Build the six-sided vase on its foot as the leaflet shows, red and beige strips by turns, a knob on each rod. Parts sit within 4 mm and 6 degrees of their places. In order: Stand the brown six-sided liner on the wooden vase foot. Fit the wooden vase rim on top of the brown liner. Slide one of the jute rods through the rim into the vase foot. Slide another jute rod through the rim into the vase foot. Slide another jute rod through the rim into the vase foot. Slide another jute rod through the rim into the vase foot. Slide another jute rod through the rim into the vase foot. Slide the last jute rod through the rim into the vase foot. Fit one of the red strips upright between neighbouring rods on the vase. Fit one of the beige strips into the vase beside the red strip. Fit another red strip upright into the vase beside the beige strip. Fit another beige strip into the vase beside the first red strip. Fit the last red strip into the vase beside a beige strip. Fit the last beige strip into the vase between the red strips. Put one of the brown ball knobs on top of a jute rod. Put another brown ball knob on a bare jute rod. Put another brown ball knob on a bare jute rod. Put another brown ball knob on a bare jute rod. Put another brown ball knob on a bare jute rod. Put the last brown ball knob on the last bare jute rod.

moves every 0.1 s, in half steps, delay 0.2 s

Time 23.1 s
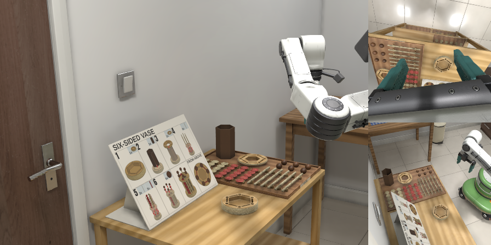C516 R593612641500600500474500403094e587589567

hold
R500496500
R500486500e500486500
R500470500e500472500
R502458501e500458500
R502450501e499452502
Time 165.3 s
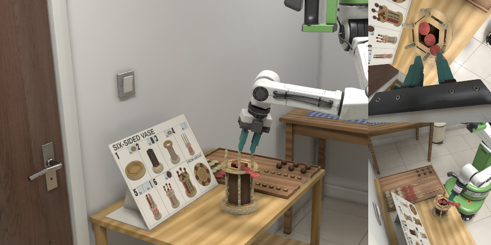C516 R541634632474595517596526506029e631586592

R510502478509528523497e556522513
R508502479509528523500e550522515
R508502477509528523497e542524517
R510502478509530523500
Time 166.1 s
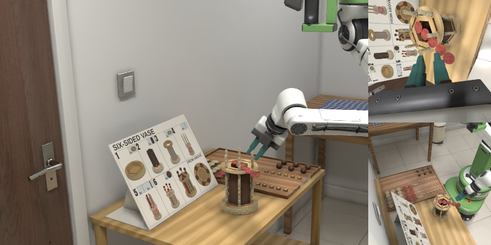C516 R545634622456577546575560471020e653599600

R508506479509530523497
R509510481509530523500
R510512483509530523500
R508516483509528523500
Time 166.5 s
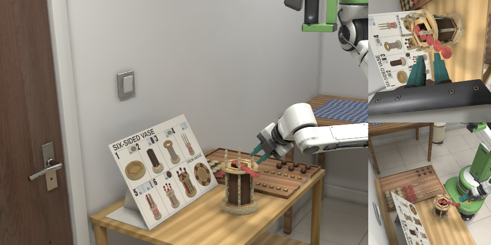C516 R547636618455566561556573462017e653604603

R508520483509528523500
R508522483509528523500
R506522486508526521500
R505518488506524519500
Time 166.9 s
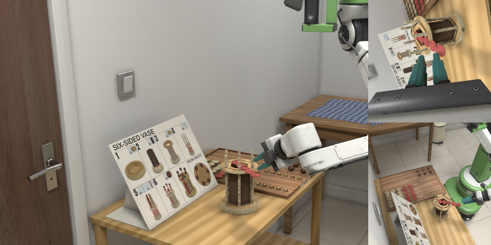C516 R549640614459554574534584457017e648607605

R504512491504516513500
R503508495502510508500
R501504498
hold
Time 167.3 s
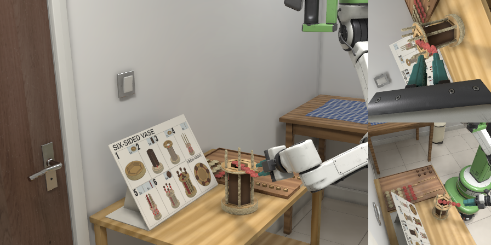C516 R550643612464547581519588457017e642608605

R500500500500500500500
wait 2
R500502500505500503500
R500506500512500505500e491506505
R499512502521500508500
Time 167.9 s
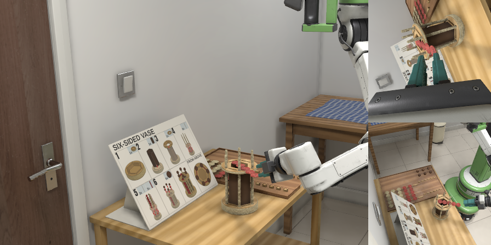C516 R550643612464546581519589457017e642608605

R499514502529500513500
R497518503531500514500
R497518505533500513500
R497516505531500512500
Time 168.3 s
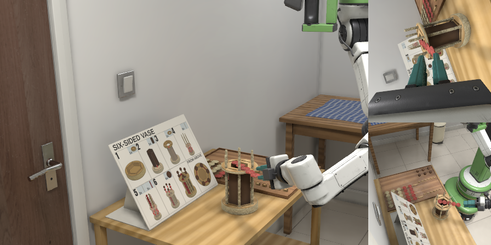C516 R549646612461529588512596473017e636612609

R496514507524500512500
R494508514517500510500
R492506521514502506500
R490504522509500504500
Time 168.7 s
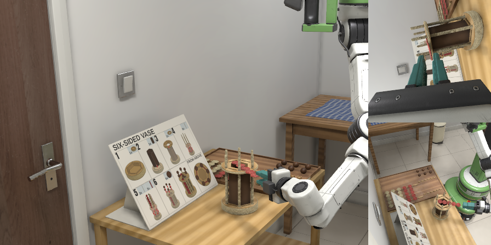C516 R549649613460507591503600493017e628615613

R490500522507500502500
hold
R499500504
hold
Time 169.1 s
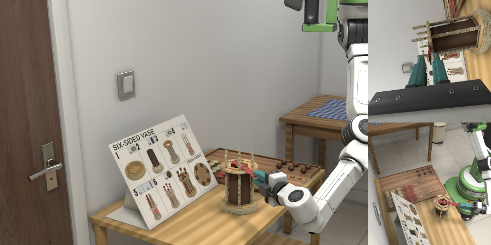C516 R547650618460500592500600500017e626617616

R500500500500500500494
hold
hold
hold
R500500500500500500497
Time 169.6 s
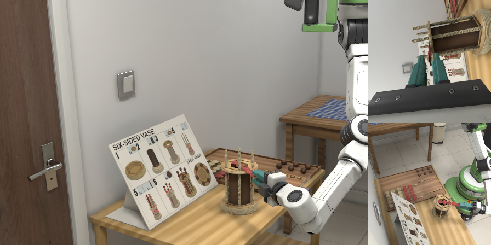C516 R546650618460500592500600500012e626617616

hold
R500498500500500500497
hold
hold
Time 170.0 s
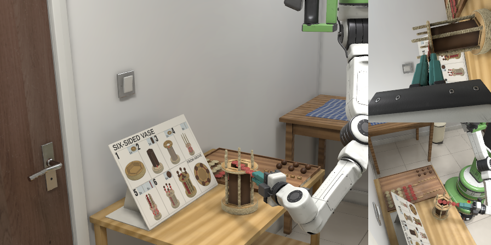C516 R546650618460500592500600500004e626616616

hold
R500496500498500499497
R502486499491500496500
R502472499484500494500e543492483
R501458498476500490504
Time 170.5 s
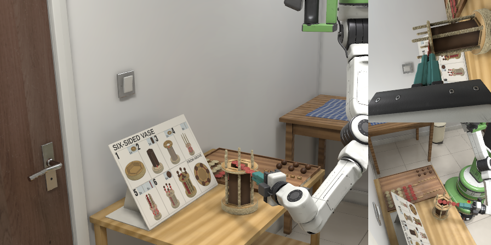C516 R546649618460502592501600499002e628616615

R501450498471500487500
R500444500469500486500
R499444504466500485500
R498444507465500485500
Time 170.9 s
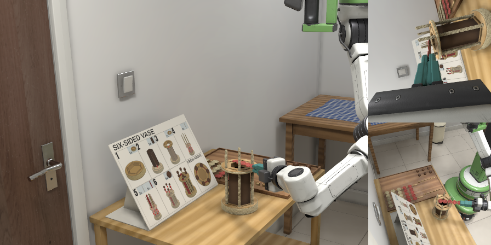C516 R547640618461522590509598480002e638613610

R496444509467500487500e524454460
R496446514467500487500
R494452516466500485500
R492454521466500485500
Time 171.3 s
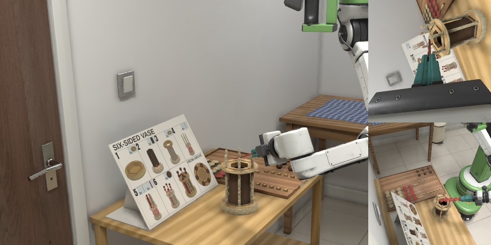C516 R546628619465548581519588456003e643603602

R490458524467500487500
R489462528467500487500
R488468531466500485500
R487470533466500485500e460426468
